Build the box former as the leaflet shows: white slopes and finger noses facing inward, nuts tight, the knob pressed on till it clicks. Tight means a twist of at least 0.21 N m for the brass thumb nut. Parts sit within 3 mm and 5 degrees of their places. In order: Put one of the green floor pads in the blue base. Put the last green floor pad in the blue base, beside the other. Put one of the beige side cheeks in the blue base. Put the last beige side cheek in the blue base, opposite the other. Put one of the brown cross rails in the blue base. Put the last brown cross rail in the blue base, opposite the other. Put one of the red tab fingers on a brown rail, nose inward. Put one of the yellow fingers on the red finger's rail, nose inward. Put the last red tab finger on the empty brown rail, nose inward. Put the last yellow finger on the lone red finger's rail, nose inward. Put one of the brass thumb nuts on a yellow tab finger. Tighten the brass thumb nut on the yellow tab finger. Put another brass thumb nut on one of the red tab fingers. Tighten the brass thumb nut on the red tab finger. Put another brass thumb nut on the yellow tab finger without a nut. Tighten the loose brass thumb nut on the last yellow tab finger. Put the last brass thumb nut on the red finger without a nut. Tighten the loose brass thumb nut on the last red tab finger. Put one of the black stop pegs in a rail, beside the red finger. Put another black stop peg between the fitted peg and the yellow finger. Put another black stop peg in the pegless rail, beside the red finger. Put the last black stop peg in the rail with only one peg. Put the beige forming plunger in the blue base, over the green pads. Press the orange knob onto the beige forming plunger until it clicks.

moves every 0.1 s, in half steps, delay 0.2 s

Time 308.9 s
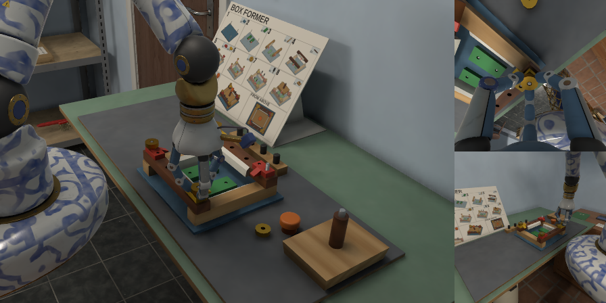C531 R490632431501600503417503444022t500480646i516509646m482509647e433520464

R496500500500608502500
R496500500502608504500
R498500500502598504500t500514493i482497491m517486489
R498500500500582502500t500513494i483500493m514486491
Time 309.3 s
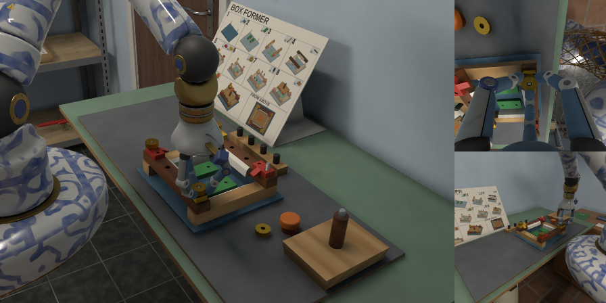C531 R489632431502600503401501512022t500480646i516508646m483509647e432526471

R498500498500550500500t500514493i480500491m515483489
Rt500516493i478500490m517481487
Ri477501490m516479487
R500498500t500515493
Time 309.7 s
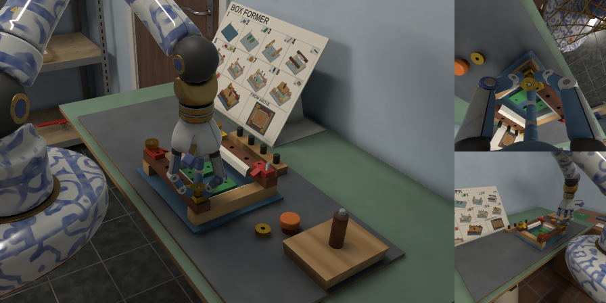C531 R489632431502600503418500557022t500480646i517506646m484512647e432532476

Rt500511495i484497493m515487491
R500500500500498500500t500504498i494500498m504494497
R500498500500494500500t500499500i500501500m499500500
R498498500500490500500t500499500i501501500m499500500
R500500500500490500500t500498500i501502500m498500500e502502502
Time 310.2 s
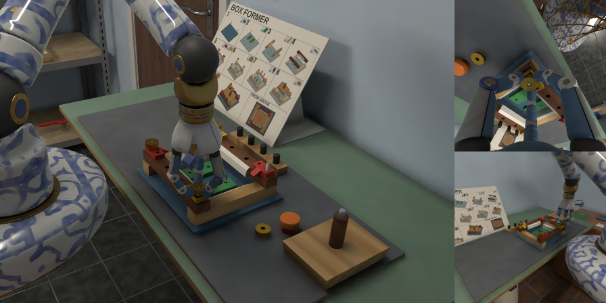C531 R489632431502600503417500556023t500480646i517505646m484513647e432532476

R500500500500490500500t500498500i502502500m498501500
R500500500500486500500t500494500i506505500m494502500
R500500500500466500500t500494500i506506500
R500500498498442500500t500496500i504505500m495500499
